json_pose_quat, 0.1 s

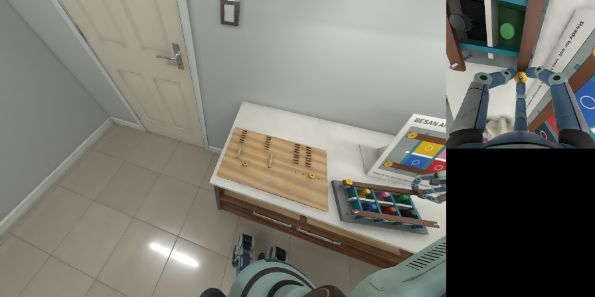R 462 -454 884, 0 -1 -100, 98 -17 1, 19, tips 0 -17 146, 16 9 146, -14 9 146. Base. Head 19 58. Camera 40 233 1473, 51 18 -84, 33 -94 0
{"arm": {"position": [0.462, -0.454, 0.884], "rotation": [0.004, 0.766, 0.643, 0.000], "gripper": 0.019, "thumb": [0.000, -0.017, 0.146], "index": [0.016, 0.009, 0.146], "middle": [-0.014, 0.009, 0.146]}, "base": [0.000, 0.000, 0.000], "head": [0.337, 1.004]}

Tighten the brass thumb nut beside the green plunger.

{"arm": {"rotation": [0.004, 0.839, 0.545, 0.000], "gripper": 0.004, "thumb": [0.000, 0.000, 0.137], "index": [-0.006, -0.003, 0.133], "middle": [0.005, -0.003, 0.133]}}
